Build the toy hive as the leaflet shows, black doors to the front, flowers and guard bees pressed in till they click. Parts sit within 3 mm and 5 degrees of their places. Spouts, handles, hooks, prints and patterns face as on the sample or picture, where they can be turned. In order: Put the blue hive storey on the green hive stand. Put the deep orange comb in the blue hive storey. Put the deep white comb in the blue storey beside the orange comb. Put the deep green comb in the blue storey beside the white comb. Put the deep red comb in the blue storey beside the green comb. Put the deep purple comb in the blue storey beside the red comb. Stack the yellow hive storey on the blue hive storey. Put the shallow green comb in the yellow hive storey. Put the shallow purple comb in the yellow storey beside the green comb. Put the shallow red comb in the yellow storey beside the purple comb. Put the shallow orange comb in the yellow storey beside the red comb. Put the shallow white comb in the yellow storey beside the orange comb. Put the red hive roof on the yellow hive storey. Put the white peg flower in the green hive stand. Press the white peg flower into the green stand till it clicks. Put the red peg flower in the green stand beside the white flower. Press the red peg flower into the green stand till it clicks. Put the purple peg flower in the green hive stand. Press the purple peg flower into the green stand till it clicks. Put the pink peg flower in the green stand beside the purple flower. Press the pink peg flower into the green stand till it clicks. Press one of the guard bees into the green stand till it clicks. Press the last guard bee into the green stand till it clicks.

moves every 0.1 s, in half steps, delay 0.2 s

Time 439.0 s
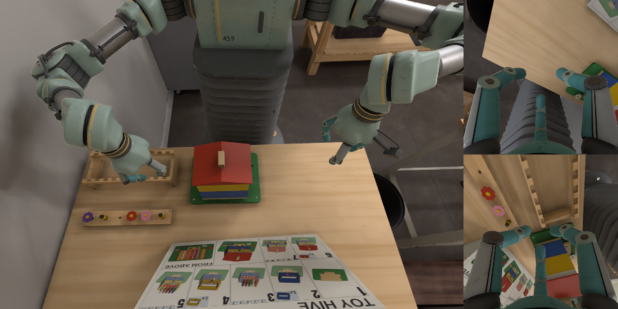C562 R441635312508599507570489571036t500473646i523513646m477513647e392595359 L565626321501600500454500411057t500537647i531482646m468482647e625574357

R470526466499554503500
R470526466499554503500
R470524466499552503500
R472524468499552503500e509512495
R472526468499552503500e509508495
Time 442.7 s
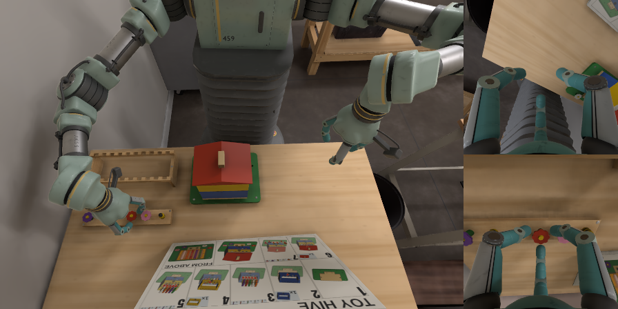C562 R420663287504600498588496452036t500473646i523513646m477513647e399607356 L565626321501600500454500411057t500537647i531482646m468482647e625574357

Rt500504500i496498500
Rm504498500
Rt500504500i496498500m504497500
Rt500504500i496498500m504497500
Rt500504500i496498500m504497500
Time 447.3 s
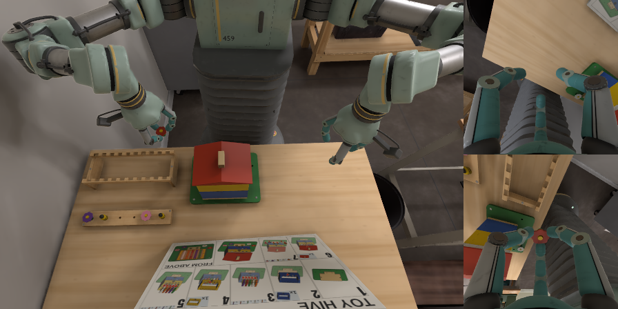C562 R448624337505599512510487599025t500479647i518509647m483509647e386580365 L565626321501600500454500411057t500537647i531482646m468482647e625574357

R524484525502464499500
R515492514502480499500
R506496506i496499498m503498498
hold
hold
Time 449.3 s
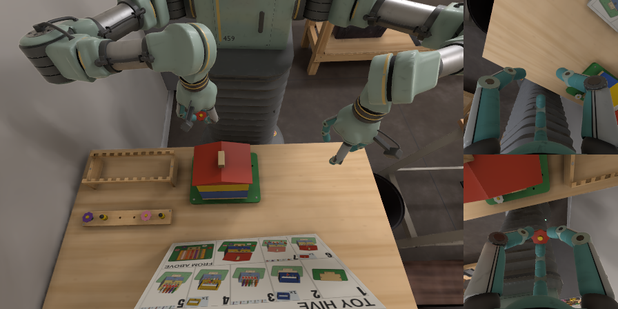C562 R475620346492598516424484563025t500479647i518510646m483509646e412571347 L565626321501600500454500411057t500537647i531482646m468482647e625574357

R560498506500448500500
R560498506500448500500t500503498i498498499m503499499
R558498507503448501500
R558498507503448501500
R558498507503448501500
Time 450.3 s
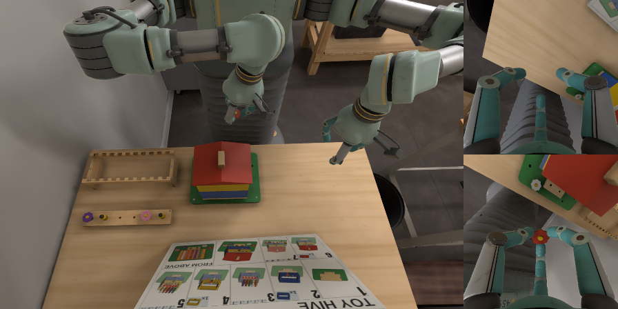C562 R500620347480598509402481493025t500479646i518510646m483510646e442562341 L565626321500600500454500411057t500537647i531482646m468482647e625574357

R545498473500448500500
R540498466501448502500
R537498461501448502500
R536502460501448502500e545492505
R535522461499448503500e544508499
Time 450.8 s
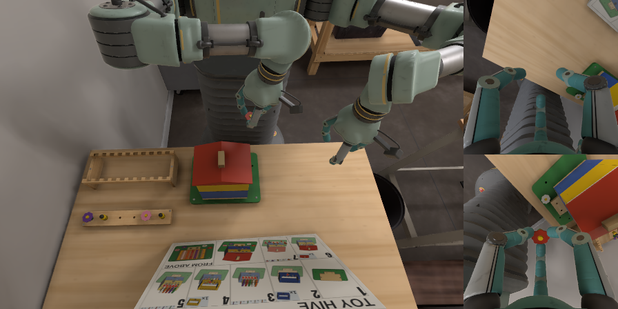C562 R510620344477597502411480459025t500479646i518510646m483510646e454557342 L565626321500600500454500411057t500537647i531482646m468482647e624574357

R531546463498452501500
R523572472498464501500
R515592482500476500500
R508602493
R502608499
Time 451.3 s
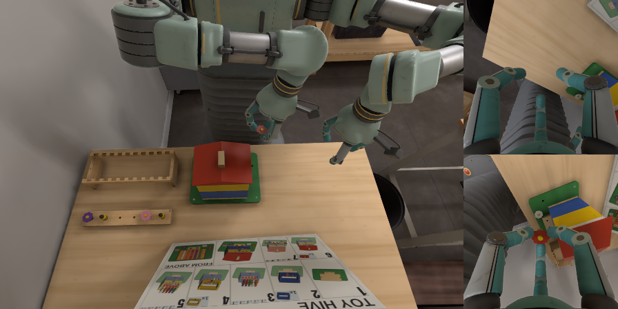C562 R517626335476597494430479432025t500479646i518510646m483510646e462558342 L565626321500600500454500411057t500537647i531482646m468482647e624573357

R499608503
R497606502
R491596496e498574489
R482584490i496498499e495568491
R479562485e487550494
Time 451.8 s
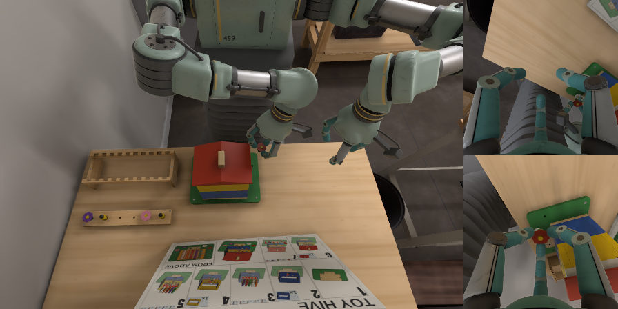C562 R518647334476597494434479428025t500479646i518510646m483510646e464572338 L565626321500600500454500411057t500537647i531482646m468482647e624574357

R476542484e481536495
R483520487
hold
R495502499
hold
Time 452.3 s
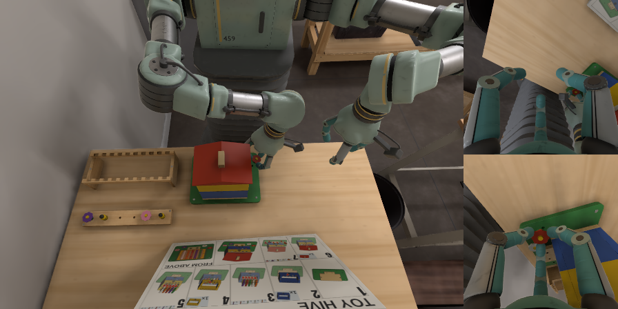C562 R515660331476597494433479428025t500479646i518510646m483510646e462582337 L565626321500600500454500411057t500537647i531482646m468482647e624574357

hold
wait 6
R497498499
R495500499
R493502497
R493502497
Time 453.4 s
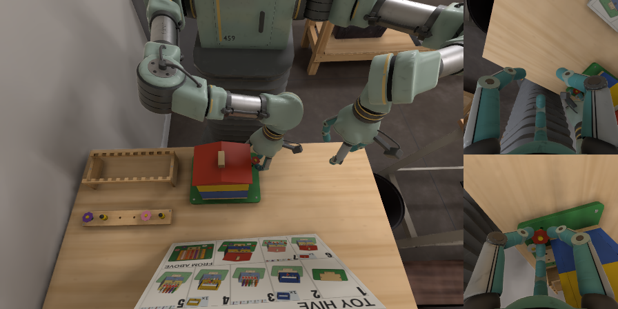C562 R514661331476597493433479428025t500479646i518510646m483510646e461582337 L565626321500600500454500411057t500537647i531482646m468482647e624574357

R496502498
R497502499
R498502501
R497504502
hold
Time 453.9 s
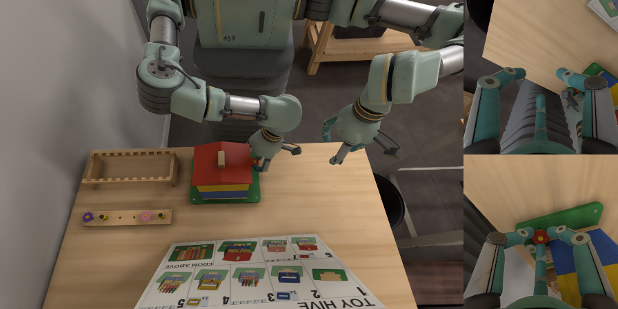C562 R514661330476597493433479428025t500479646i518510646m483510646e461583337 L565626321500600500454500411057t500537647i531482646m468482647e624574357

R497504502
hold
R499500503
hold
hold
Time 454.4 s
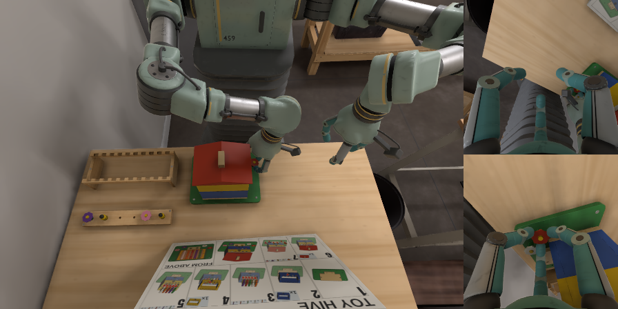C562 R513662330476597493433479428025t500479646i518510646m483510646e461583337 L565626321500600500454500411057t500537647i531482646m468482647e624574357

R498498501t500509497i488493494m511492495
R497500502t500510496i486492493m513492494
Rt500503499i496498498m504497498
Rt500499500i502501500m499502500
Rt500497500i503501500m498502500
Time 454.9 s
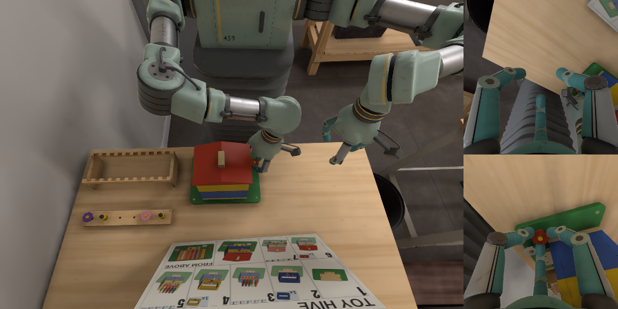C562 R514663330476597493433479428023t500480646i516510646m483509646e461584337 L565626321500600500454500411057t500537647i531482646m468482647e624574357

Rt500497500i503501500m498502500
R499498503m498501500
R499496503t500499500i503501500m497502500
R498488501498500501500t500501500
R497478502498500504500
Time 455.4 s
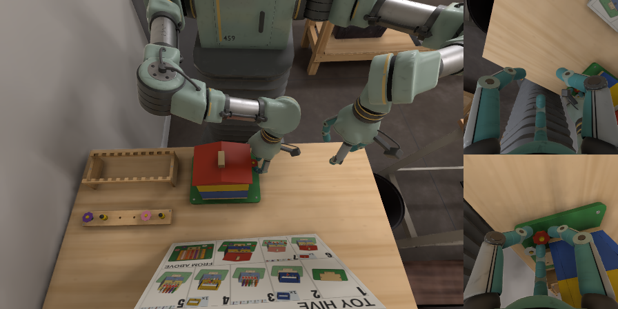C562 R513663330476597493433479428030t500476646i520511646m480511647e461584337 L565626321500600500454500411057t500537647i531482646m468482647e624574357

R494476501497500507500
R492480502498500508500t500499500i500501500
R492486502498500508500
hold
hold
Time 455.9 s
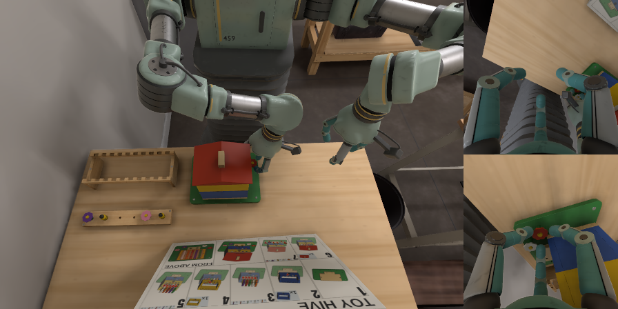C562 R513660329474596492434476429032t500477646i522512646m478513646e462581337 L565626321500600500454500411057t500537647i531482646m468482647e624574357

Rt500502501i497498500m503498500
Rt500503501m504498500
Rt500504500i497498500m504498500
Rt500505500i496498500m504498500
Rt500505500m504498500
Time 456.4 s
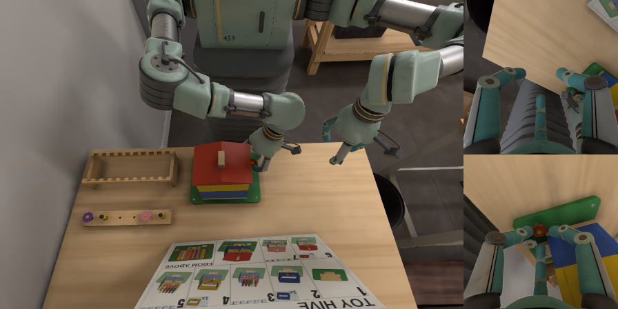C562 R512659329471595492435474429029t500477647i520511646m480511647e463580337 L565626321500600500454500411057t500537647i531482646m468482647e624574357

Rt500504500i496498500m504498500
Rt500505500i496498500m504497500
Rt500505500i496498500m504497500
Rt500505500i496498500m504497500
Rt500505500i496498500m505498500
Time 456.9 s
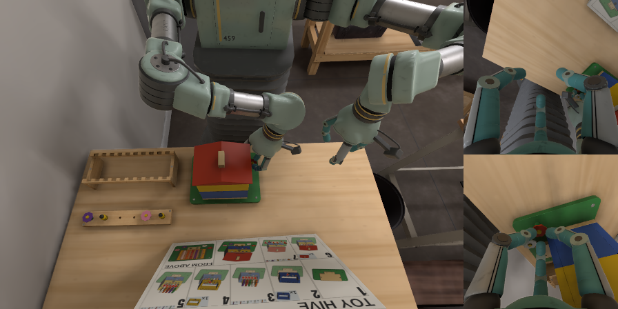C562 R512659329471595492435474429017t500484646i515509646m485509647e463580337 L565626321500600500454500411057t500537647i531482646m468482647e624574357

Rt500505500i496497500m505498500
Rt500505500i496497500m505498500
Rt500505500i496497500m505497500
Rt500504500i496498500m505497500
Ri496497500
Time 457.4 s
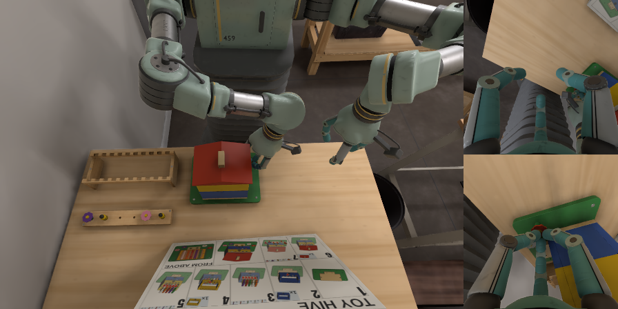C562 R512659329471595492435474429003t500492647i510506647m492505647e463580337 L565626321500600500454500411057t500537647i531482646m468482647e624574357

R499500503t500503499i497498499m504497498
R499504503t500506497i494496497m507495496
R499508503
R498510501
R497512502
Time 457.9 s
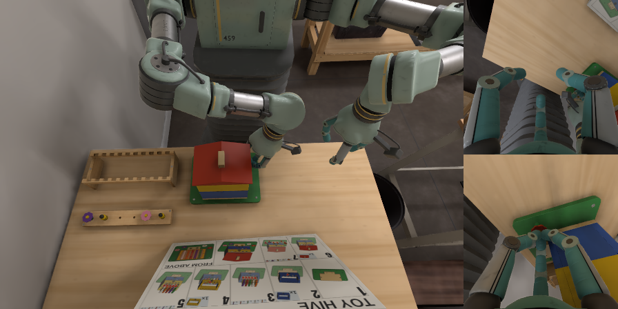C562 R512660329471595492435474429000t500493648i507504648m494504648e463580337 L565626321500600500454500411057t500537647i531482646m468482647e624574357

R497514502
R497516502t500515492i482489488m519488487
R496518500t500524484i471482475m530481473
Rt500528479i466479466m536478464
R495514499
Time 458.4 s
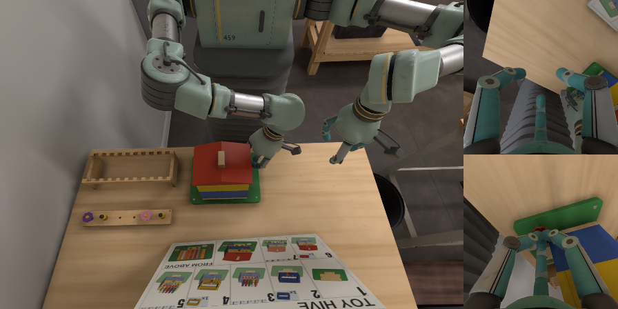C562 R513661330472596492435474429000t500496646i507505647m494505648e463581337 L565626322500600500454500411057t500537647i531482646m468482647e624574357

R495508499t500524483i470480472m532479470
R495500499t500520487i474483478m528481476
R495492499t500517490i478485483m523484481
R495486499t500515492i481487486m521485484
Rt500507495i489492491m513490490
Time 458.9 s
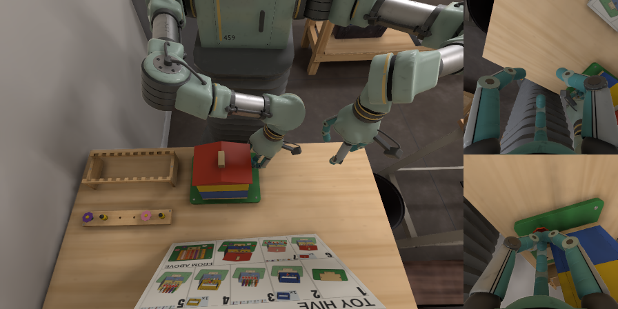C562 R513661330472596492435474429000t500497646i506505646m495505648e463581337 L565626321500600500454500411057t500537647i531482646m468482647e624574357

Rt500492498i504501497m496500496
Rt500482500i514507500m485507499
Ri515508501m484508500
Rt500486501
hold
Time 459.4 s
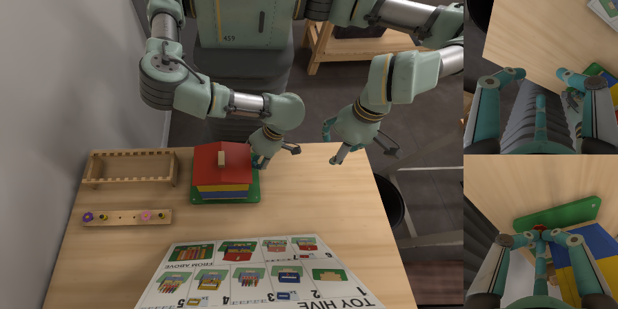C562 R512660330471595492435474429013t500485646i512507645m488507645e463580337 L565626321500600500454500411057t500537647i531482646m468482647e624574357

Rt500497500
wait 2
R497500502
R498506501
R499514503
R499518503
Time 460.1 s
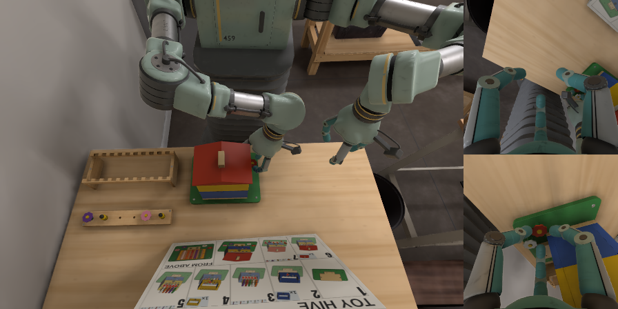C562 R512660330471595492435474429034t500475646i522512647m478512647e463580337 L565626321500600500454500411057t500537647i531482646m468482647e624574357

R498518504
R498514504
R498508504
hold
hold
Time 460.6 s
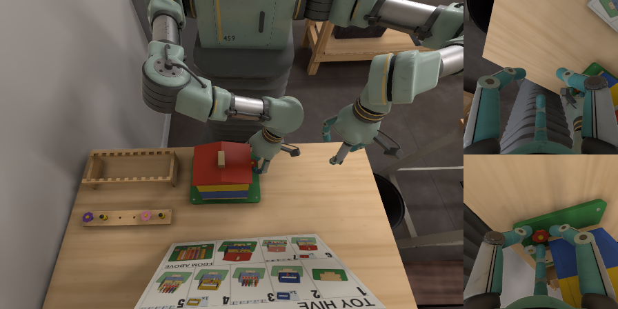C562 R512663330471595492435474429034t500475646i522512647m478512647e463582337 L565626321500600500454500411057t500537647i531482646m468482647e624574357

Rt500504500i496498500m504498500
Rt500505500i495497500m505497500
R498498501
Rt500505500i495497500m505497500
Rt500505500i499500499m501499499
